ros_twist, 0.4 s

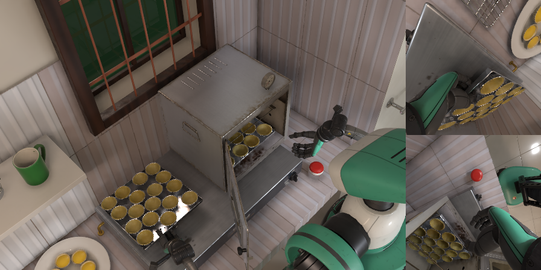R 442 -259 1071, 86 39 -34, -30 -15 -94, 37, tips 15 21 124, 21 73 125, 4 73 125, -12 73 122, -28 75 109. L 599 329 952, 97 -23 -4, 4 -1 100, 0, tips 17 -59 117, 21 -70 125, 4 -70 124, -12 -69 121, -27 -69 109. Camera -191 694 2464, 50 -40 -76, -69 -72 -8

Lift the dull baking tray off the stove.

right_twist: {linear: {x: 0.000, y: 0.000, z: 0.000}, angular: {x: 0.00, y: 0.00, z: 0.00}}
right_gripper: {position: 0.037}
right_thumb: {thumb_x: 0.000, thumb_y: 0.000, thumb_z: 0.000}
right_index: {index_x: 0.000, index_y: 0.000, index_z: 0.000}
right_middle: {middle_x: 0.000, middle_y: 0.000, middle_z: 0.000}
right_ring: {ring_x: 0.000, ring_y: 0.000, ring_z: 0.000}
right_little: {little_x: 0.000, little_y: 0.000, little_z: 0.000}
left_twist: {linear: {x: -0.001, y: -0.001, z: 0.057}, angular: {x: -0.06, y: -0.23, z: 0.00}}
left_gripper: {position: 0.000}
left_thumb: {thumb_x: 0.001, thumb_y: -0.002, thumb_z: 0.003}
left_index: {index_x: 0.000, index_y: 0.005, index_z: -0.001}
left_middle: {middle_x: 0.001, middle_y: 0.002, middle_z: 0.002}
left_ring: {ring_x: 0.000, ring_y: 0.000, ring_z: 0.000}
left_little: {little_x: -0.002, little_y: -0.003, little_z: 0.000}
